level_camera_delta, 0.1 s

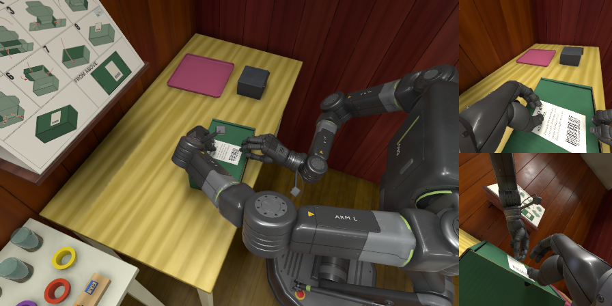R 82 735 536, -80 50 34, -46 -87 19, 17, tips 15 31 124, 24 63 125, 6 62 125, -10 40 66, -21 39 59. L -32 750 571, 44 87 25, 41 5 -91, 16, tips 15 -32 124, 24 -61 125, 6 -65 127, -10 -40 66, -21 -39 60. Base. Camera 852, 3 81 58, 100 -4 0

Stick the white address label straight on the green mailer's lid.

R500501500500500500501t499499500i500499500m500500500r500500499l500500500 L502509500499500499506t500500500m500489504r500500501l501500500 B500500500
